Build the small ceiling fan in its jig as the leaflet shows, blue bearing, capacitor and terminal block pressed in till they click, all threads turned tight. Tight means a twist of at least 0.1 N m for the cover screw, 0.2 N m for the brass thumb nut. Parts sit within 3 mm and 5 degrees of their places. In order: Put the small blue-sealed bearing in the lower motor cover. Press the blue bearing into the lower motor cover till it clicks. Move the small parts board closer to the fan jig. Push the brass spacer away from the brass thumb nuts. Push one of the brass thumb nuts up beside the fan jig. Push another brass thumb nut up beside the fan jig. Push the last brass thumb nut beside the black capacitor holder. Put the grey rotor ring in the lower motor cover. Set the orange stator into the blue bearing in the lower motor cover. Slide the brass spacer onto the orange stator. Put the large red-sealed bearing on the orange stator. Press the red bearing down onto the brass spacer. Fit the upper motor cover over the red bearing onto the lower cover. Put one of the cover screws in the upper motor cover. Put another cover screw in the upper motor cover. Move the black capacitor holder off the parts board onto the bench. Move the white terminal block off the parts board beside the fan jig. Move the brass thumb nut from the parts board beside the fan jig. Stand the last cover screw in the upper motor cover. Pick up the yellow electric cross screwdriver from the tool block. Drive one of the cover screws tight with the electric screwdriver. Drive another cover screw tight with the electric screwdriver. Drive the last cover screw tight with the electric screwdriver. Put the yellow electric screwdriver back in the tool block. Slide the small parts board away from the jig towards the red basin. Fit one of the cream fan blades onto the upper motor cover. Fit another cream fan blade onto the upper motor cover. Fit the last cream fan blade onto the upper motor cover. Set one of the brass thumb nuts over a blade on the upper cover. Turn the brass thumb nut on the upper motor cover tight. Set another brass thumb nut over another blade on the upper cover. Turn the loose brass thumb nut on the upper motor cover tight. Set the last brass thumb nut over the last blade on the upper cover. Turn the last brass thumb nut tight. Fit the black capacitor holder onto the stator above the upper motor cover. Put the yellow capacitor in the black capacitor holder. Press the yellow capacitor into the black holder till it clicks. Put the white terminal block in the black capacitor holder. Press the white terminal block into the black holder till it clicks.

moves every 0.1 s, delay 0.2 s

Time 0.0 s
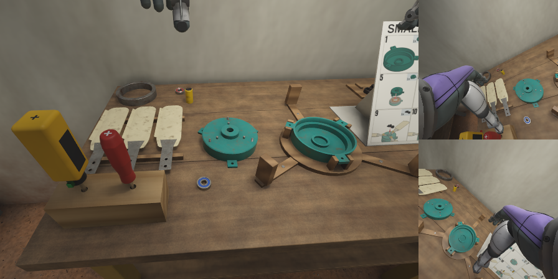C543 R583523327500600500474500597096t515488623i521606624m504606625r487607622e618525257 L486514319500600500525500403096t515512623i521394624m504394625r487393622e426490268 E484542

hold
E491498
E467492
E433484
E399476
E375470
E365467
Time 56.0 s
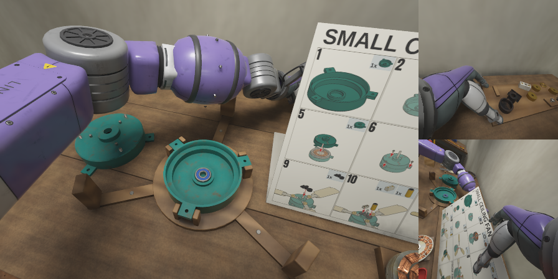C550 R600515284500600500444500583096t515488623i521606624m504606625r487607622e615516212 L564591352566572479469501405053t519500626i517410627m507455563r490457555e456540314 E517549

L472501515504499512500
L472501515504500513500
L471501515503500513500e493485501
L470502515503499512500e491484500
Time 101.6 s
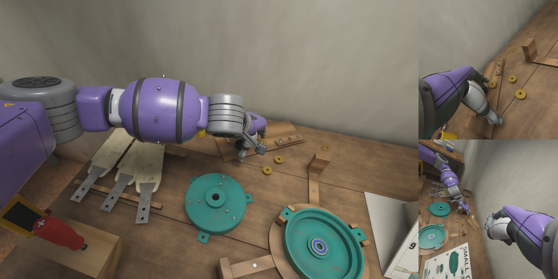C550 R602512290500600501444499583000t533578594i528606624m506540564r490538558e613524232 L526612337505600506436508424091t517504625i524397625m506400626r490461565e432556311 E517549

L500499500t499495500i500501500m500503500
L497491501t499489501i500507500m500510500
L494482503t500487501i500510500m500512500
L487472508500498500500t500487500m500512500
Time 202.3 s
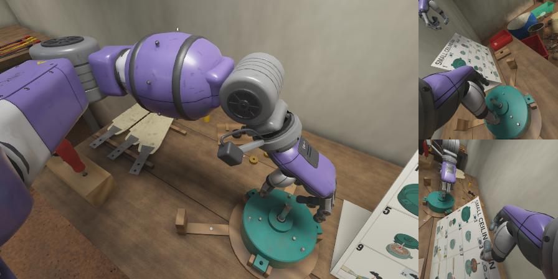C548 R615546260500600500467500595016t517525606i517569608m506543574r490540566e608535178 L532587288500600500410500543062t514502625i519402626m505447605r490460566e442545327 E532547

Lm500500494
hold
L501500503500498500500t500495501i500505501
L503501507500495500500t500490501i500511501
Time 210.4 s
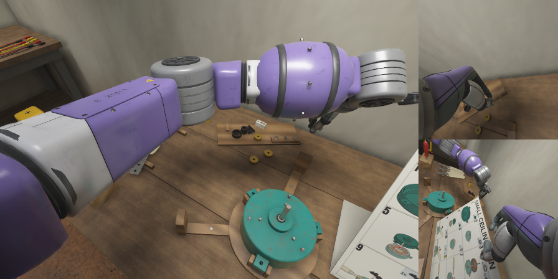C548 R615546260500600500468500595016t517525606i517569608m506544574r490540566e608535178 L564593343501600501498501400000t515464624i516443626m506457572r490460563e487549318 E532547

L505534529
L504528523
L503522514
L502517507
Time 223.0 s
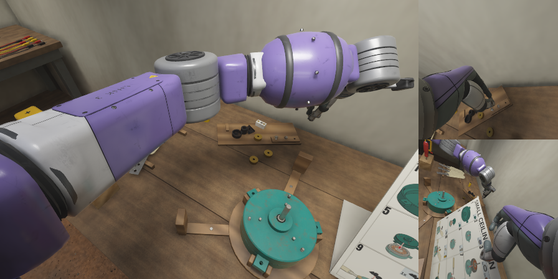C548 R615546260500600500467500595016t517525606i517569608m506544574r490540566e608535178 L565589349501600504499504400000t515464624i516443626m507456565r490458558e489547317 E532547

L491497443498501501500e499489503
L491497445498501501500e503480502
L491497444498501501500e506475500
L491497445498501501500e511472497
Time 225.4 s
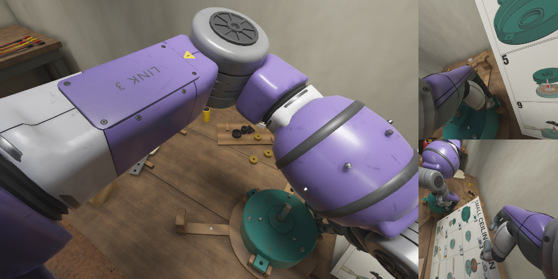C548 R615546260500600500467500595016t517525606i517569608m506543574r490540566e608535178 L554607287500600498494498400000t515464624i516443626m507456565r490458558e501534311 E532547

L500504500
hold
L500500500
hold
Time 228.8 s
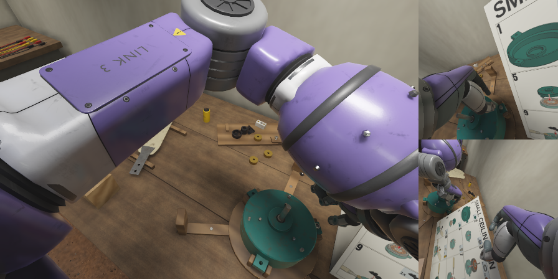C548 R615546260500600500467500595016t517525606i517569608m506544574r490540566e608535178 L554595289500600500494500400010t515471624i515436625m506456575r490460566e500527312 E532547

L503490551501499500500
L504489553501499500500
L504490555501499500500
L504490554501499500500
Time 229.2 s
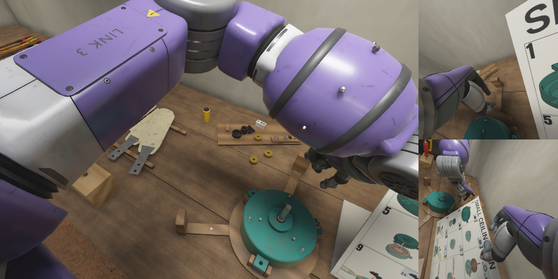C548 R615546260500600500467500595016t517525606i517569608m506544574r490540566e608535178 L555592308500600501495501400010t515471624i515436625m506456575r490460566e492524317 E532547

L503490553501499499500e486495506
L503490554502498499500e489495504
L503490553e495497502
L504491553501499500500
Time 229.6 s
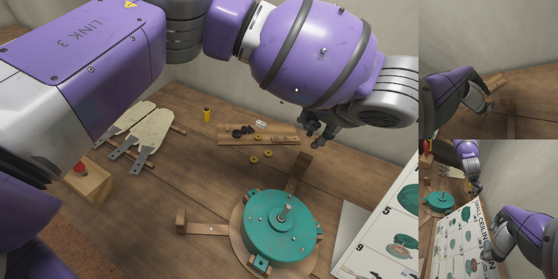C548 R615546260500600500467500595016t517525606i517569608m506544574r490540566e608535178 L557587330500600502496502400010t515471624i515436625m506456575r490460566e485522320 E532547

L504499553501499500500
L504510547
L503525533
L502537519e508521498
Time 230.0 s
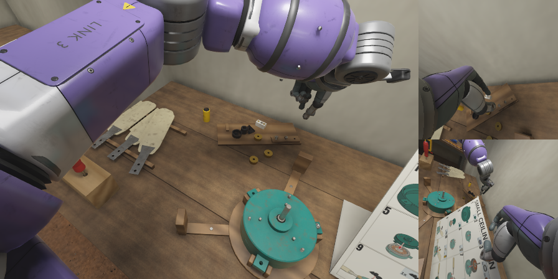C548 R615546260500600500468500595016t517525606i517569608m506544574r490540566e608535178 L559586352500600503498503400010t515471624i515436625m506456575r490460566e484523321 E532547

L501544507501500499500
L501543502
L500537499
L500525499501500500500
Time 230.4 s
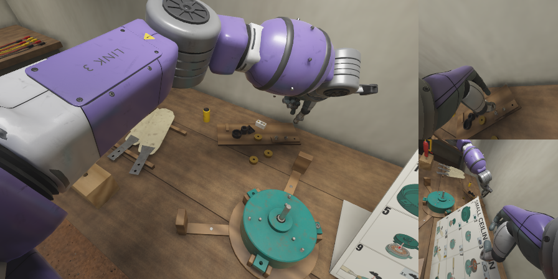C548 R615546260500600500468500595016t517525606i517569608m506544574r490540566e608535178 L560601360500600504498504400010t515471624i515436625m506456575r490460566e487531320 E532547

L500513499
hold
hold
L500501500
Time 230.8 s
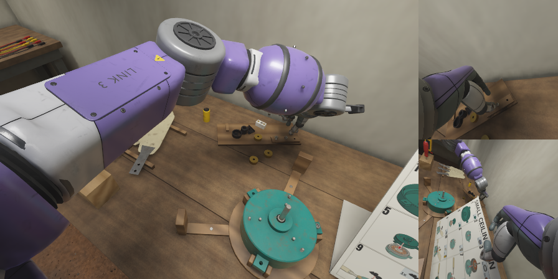C548 R615546260500600500468500595016t517525606i517569608m506544574r490540566e608535178 L560610360500600505499505400010t515471624i515436625m506456575r490460566e489538319 E532547

hold
L500500500
hold
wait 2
L500508500
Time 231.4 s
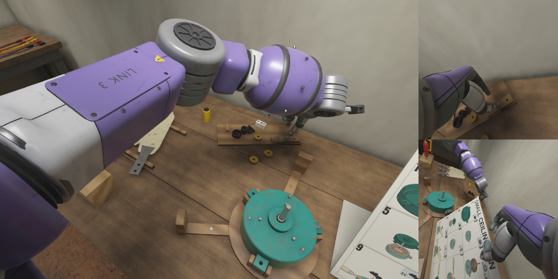C548 R615546260500600500467500595016t517525606i517569608m506544574r490540566e608535178 L560610360500600505498505400010t515471624i515436625m506456575r490460566e489539319 E532547

L499516499500499500500
L499521499
L500520500e504508496
L500516499
L500510499
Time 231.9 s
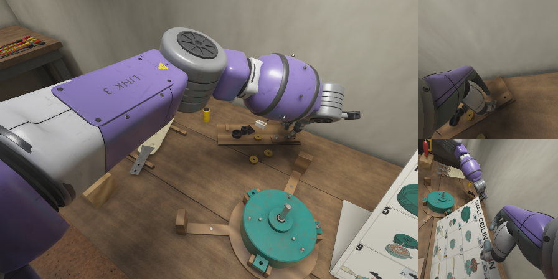C548 R615546260500600500467500595016t517525606i517569608m506543574r490540566e608535178 L560615360500600505499505400010t515471624i515436625m506456575r490460566e489542318 E532547

L500505500
hold
hold
hold
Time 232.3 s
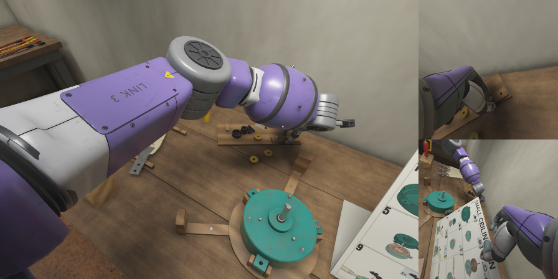C548 R615546260500600500468500595016t517525606i517569608m506544574r490540566e608535178 L560620359500600505499505400010t515471624i515436625m506456575r490460566e491544317 E532547

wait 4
Lt500497500i500503500
Lt500495500i501505500
Li501505500
Lt500495500i501505500
Lt500496500i500505500
Lt500495500i500505500
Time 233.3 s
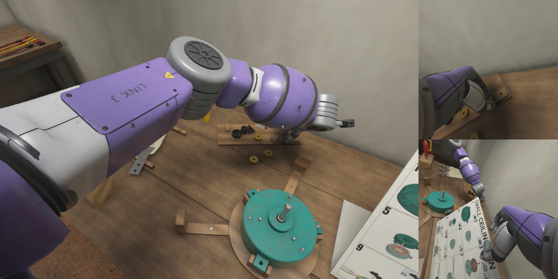C548 R615546260500600500467500595016t517525606i517569608m506544574r490540566e608535178 L560620359500600505499505400005t515467624i516440626m506456575r490460566e491544317 E532547

Lt500499499i500502499
Lt500494498i501506498m500500498r500500499
Lt500492497i501508497m500500497r500500497
L500500499m500500497
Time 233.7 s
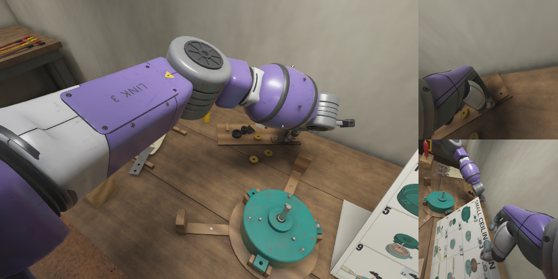C548 R615546260500600500467500595016t517525606i517569608m506544574r490540566e608535178 L560619359500600505499505400001t515465625i516442626m506456575r490460566e491544317 E532547

Lt501493498m500500497r500500497
Lm500500497r500500497
Lm500500497
Lm500500497r500500497
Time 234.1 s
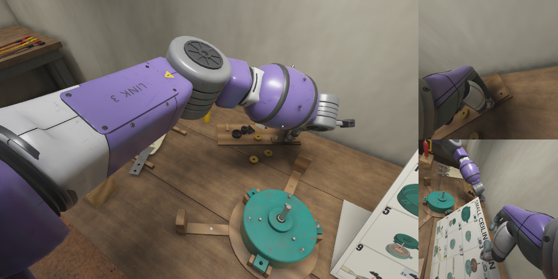C548 R615546260500600500467500595016t517525606i517569608m506544574r490540566e608535178 L560620359500600505499505400000t515464624i516443626m506456571r490460563e491544317 E532547

hold
Lm500500497r500499498
L500499500
L500498500
L500496500m500500498r500499499
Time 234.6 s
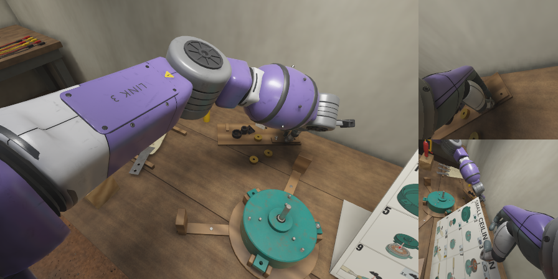C548 R615546260500600500467500595016t517525606i517569608m506543574r490540566e608535178 L560619359500600505499505400000t515464624i516443626m507456567r490459559e491544317 E532547

L500495500t501496499i501505499m500500499
L500493500i501504499m500500501r500500501
L500493500
L500495501m500501502r500501502
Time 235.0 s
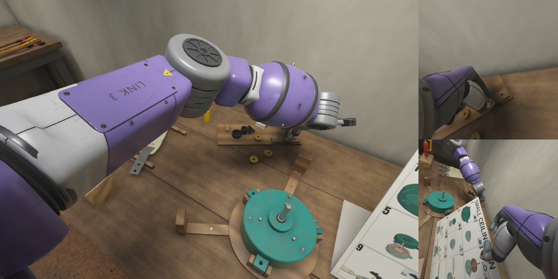C548 R615546260500600500467500595016t517525606i517569608m506543574r490540566e608535178 L560618359500600505499505400000t515464624i516443626m507455565r490458558e490543318 E532547

L500498500t500496499
L500499500
hold
hold
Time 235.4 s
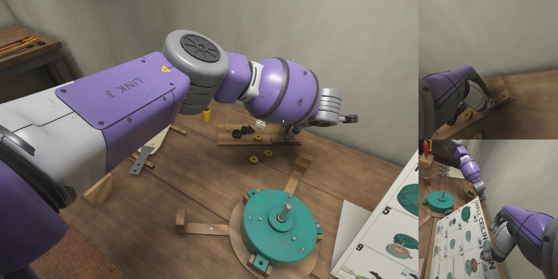C548 R615546260500600500467500595016t517525606i517569608m506543574r490540566e608535178 L560616359500600505499505400000t515464624i516443626m507456567r490459560e490542318 E532547

hold
L501504500
L501507500
L501508500
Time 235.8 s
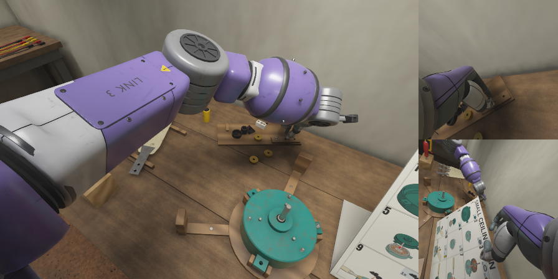C548 R615546260500600500467500595016t517525606i517569608m506544574r490540566e608535178 L560616359500600505499505400000t515465624i516443626m507457567r490459560e490542318 E532547

L500507500
hold
hold
L500500500
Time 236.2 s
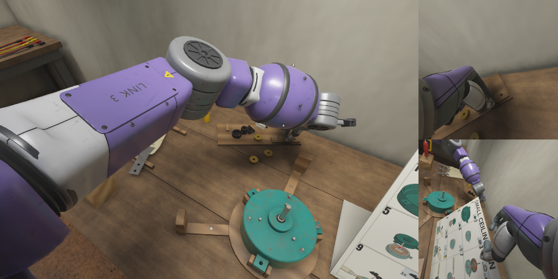C548 R615546260500600500467500595016t517525606i517569608m506544574r490540566e608535178 L560619359500600505499505400000t515465624i516443626m507457567r490459560e491544317 E532547

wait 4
L500498500
L500495500
L500491500
L499489499499501500500
L496483495499503500500
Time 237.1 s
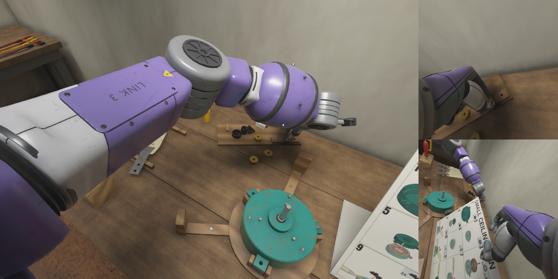C548 R615546260500600500467500595016t517525606i517569608m506544574r490540566e608535178 L560618359500600505499505400000t515465624i516443626m507457567r490459560e490543317 E532547

L493478489500506500500e483479510
L487482481500511500500t502496499m500500501
L482489474499516501500
L480495470499518501500
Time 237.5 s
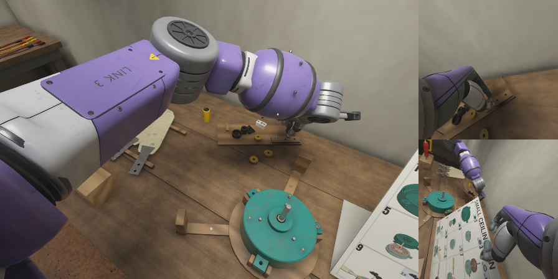C548 R615546260500600500467500595016t517525606i517569608m506544574r490540566e608535178 L558611356501600505493505400000t515465624i516443626m507457567r490459560e486539320 E532547

L479494469499519501500e467486510
L479494469499519501500t500494499i500506498e468487508
L480494470499519501500i501507498m500499499e469489506
L480495469498518501500t500492498m500499498r500499499e471491504
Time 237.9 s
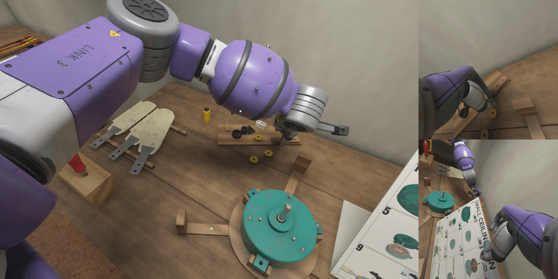C548 R615546260500600500467500595016t517525606i517569608m506544574r490540566e608535177 L549608344501600504468504405000t516465624i516443626m507457568r490459560e473532326 E532547

L480494470498518500500i501508497r500499498e471490503
L480495470499518500500i501507498
L479495469499518501500i501508498m500500499
L480493470499518501500t500496499m500500499
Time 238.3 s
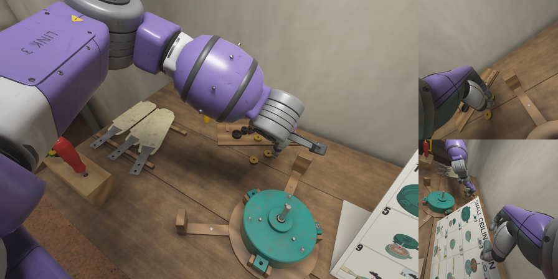C548 R615546260500600500467500595016t517525606i517569608m506544574r490540566e608535177 L540605331501600502444502417000t516461624i517447624m507456566r490458559e460527328 E532547

L480494470499519501500t499501501i500499501m499501508r500502508
L480495470499518501500t499498501i500501501e476492498
L480495470499518501500t499497500m500500507e478491497
L481496471499517501500t500497499
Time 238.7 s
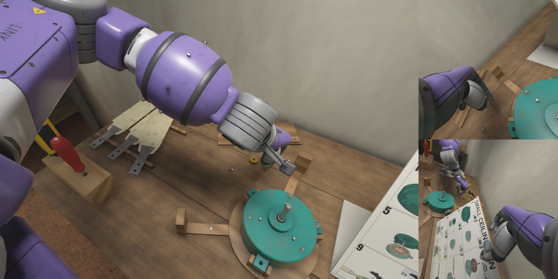C548 R615546260500600500467500595016t517525606i517569608m506544574r490540566e608535178 L532602318501600502424502435000t515461624i517448625m506457570r490460562e449526328 E532547

L485498478499514501500t500492497i501508497m500500499r500500499
L493500489t501495498i501506498m500500497r500500497
hold
Lm500500497r500500497
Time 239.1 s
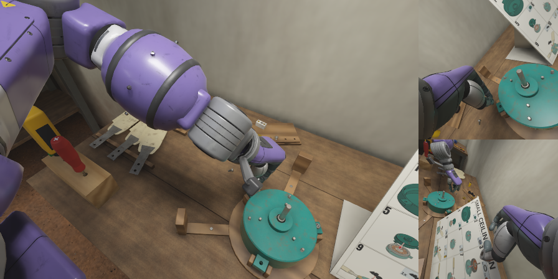C548 R615546260500600500467500595016t517525606i517569608m506544574r490540566e608535178 L525601308500600501412500453000t515460624i517449625m506456573r490460565e440523327 E532547

L500500500500500500500m500500497r500499498
Lt500498500i500500501m500500498
Lt499513503i498483503m500500501
Lt500528503i498464502m500500503r500500502
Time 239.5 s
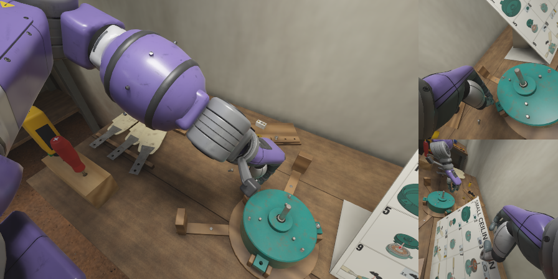C548 R615546260500600500468500595016t517525606i517569608m506543574r490540566e608535178 L524601308500600501411500454000t515460624i517449626m506456569r490459562e440524327 E532547

Lt500544500i498453499m500500505r500501503
Lt501534498i500464497r500501504
Lt500526496
Lt500513497i500489497
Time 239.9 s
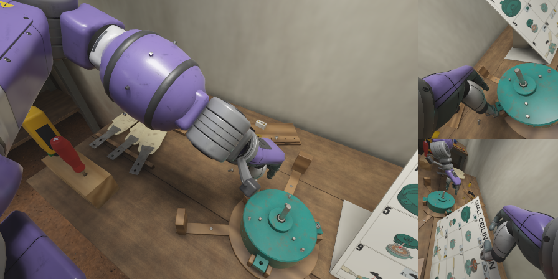C548 R615546260500600500467500595016t517525606i517569608m506543574r490540566e608535178 L524601308500600501411500454045t515494627i515411628m506456573r490460564e440524327 E532547

Li500494498
Lt500499500i500501500
L499501501500498500500t500492501i500509501
L498501504500495500500t500487501i500512501
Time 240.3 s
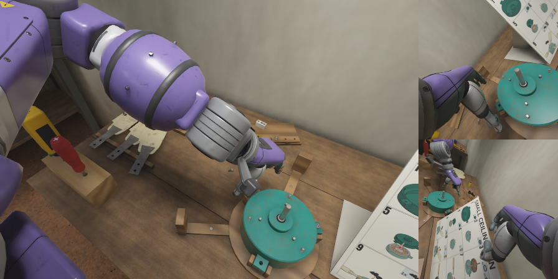C548 R615546260500600500467500595016t517525606i517569608m506544574r490540566e608535178 L524601308500600501411500454070t515511623i515396624m506456574r490460566e440524327 E532547

L497502507500490500500t500488498i500509499
L495503511500485500500t500489493i500510491
L493505514500480500500t500489486i500512484
L491506518500475500500t501489485i501511484e506508501
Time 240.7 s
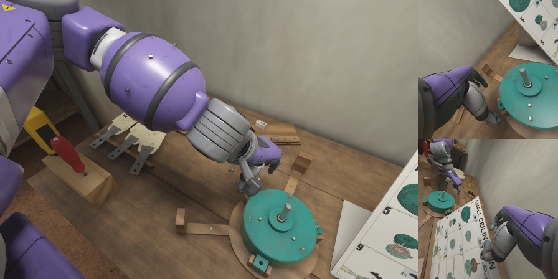C548 R615546260500600500467500595016t517525606i517569608m506544574r490540566e608535178 L524602310500600500417500445049t515497623i515410625m506456574r490460566e440524327 E532547

L490508521500471500500t501489489i501510491e508507502
L489507523500468500500t501487495i501510497e510506502
L488508523500467500500t501490498i501510499e511508502
L488508523501467500500t501490499i501511499e512509502
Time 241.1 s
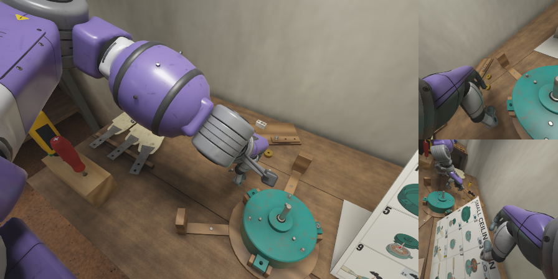C548 R615546260500600500468500595016t517525606i517569608m506544574r490540566e608535178 L520604318500600500442500419027t516483608i516425608m506456574r490460566e441528328 E532547

L489508522501469500500i501505500e511508502
L491507520500472500500i501504500
L492515515500478500500i500501500
L494525511500484500500t499504499i500504499m500500499r500500499
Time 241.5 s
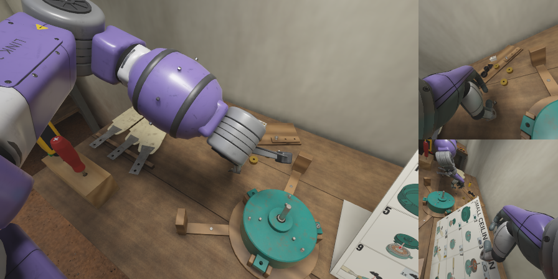C548 R615546260500600500467500595016t517525606i517569608m506544574r490540566e608535178 L515608327500600500485500401010t517471607i518436608m506456574r490460566e445531328 E532547

L497529507500490500500t500501500i500501500m500500501r500500501
L499525503m500500501e508512500
L500516501t500497499i500502499m500500499r500500499
L500507500t500498500i499500500m499500500r500499500
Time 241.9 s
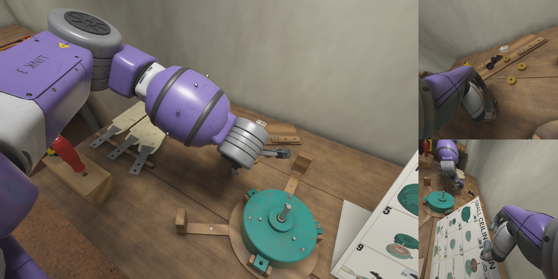C548 R615546260500600500467500595016t517525606i517569608m506544574r490540566e608535178 L513617332500600499506499400010t517472606i518438608m506456574r490460566e449538328 E532547

Lt500499500i500501500m499500500r500500499
Lt501497499i501503499m500500499r500500499
Lt500499500i500501500m501500500r500500501
Li500499500r500500501
Lt500500501m500500501
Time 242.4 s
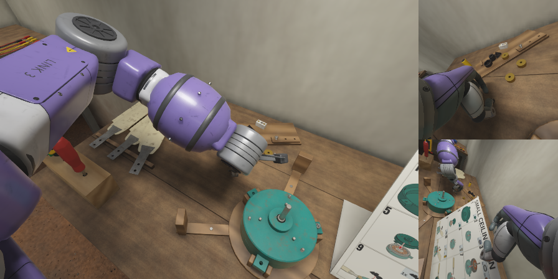C548 R615546260500600500468500595016t517525606i517569608m506544574r490540566e608535178 L513620332500600500506500400005t518469605i519440607m506457573r490460565e450539328 E532547

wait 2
L500507500500500501500
L500513500
L500517500
L500514500
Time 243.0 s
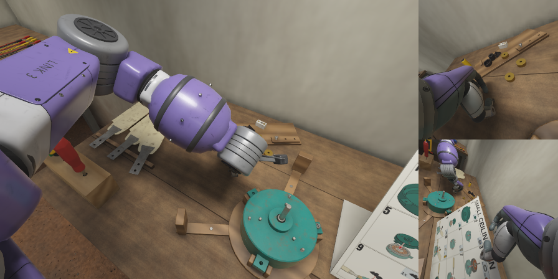C548 R615546260500600500467500595016t517525606i517569608m506543574r490540566e608535178 L513622332499600500506500400006t518468606i518438607m506457574r490460566e451540328 E532547

L499509500
hold
hold
hold
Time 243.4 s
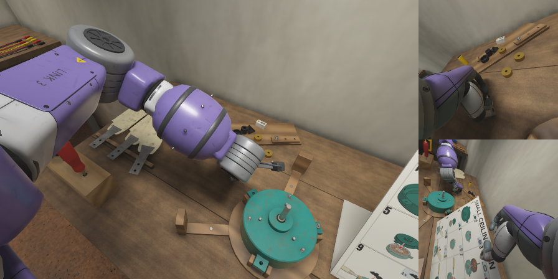C548 R615546260500600500467500595016t517525606i517569608m506544574r490540566e608535178 L513627332499600500506500400006t518468606i518438607m506457574r490460566e452543328 E532547

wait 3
L500502499501500499500
L500503499t500497500i500502500
L500503499t500495500i500504500
hold
Li500504500
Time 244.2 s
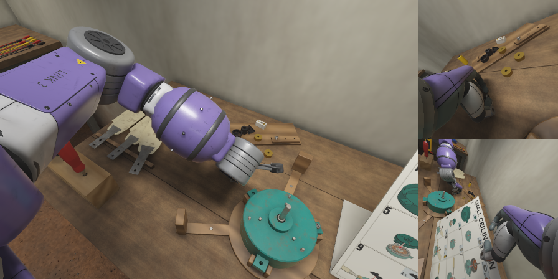C548 R615546260500600500467500595016t517525606i517569608m506543574r490540566e608535178 L513627332500600501506501400004t518467606i518439607m506457574r490460566e452544328 E532547

Lt500503500i500500501
Lt500501499i500502499m500500499r500500499
Lt500499498i500503498m500500497r500500497
Lt500497499
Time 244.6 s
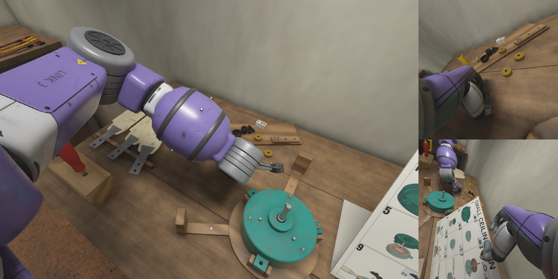C548 R615546260500600500467500595016t517525606i517569608m506544574r490540566e608535178 L513627332501600501506501400002t518465606i518441608m506457574r490460566e452544328 E532547

Lm500500497r500500497
Li500502500m500500497r500500497
Lm500500497
Li500503500m500500497r500500497
